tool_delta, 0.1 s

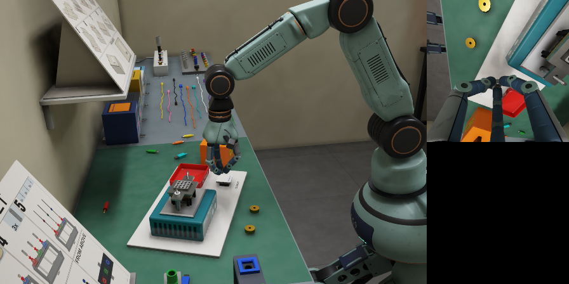R 0 549 1009, -1 100 0, -97 -1 23, 9, tips 0 -12 145, 11 5 146, -12 6 145. Base. Camera 1469, -2 42 91, 100 4 0

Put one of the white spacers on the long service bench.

R474468532500500500491t500507497i492495495m507496496 B500500500
